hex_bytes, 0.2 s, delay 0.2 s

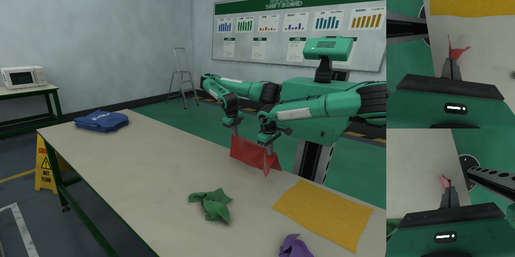R 238 485 1135, 24 96 17, 79 -29 54, 2. L 372 496 941, 24 96 16, -79 29 -54, 3. Base. Camera 1459, 0 37 93, 100 0 0

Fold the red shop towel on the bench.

78A7F07EE7E4841738FFF87A73C82F81B7BA72EFFE800800800
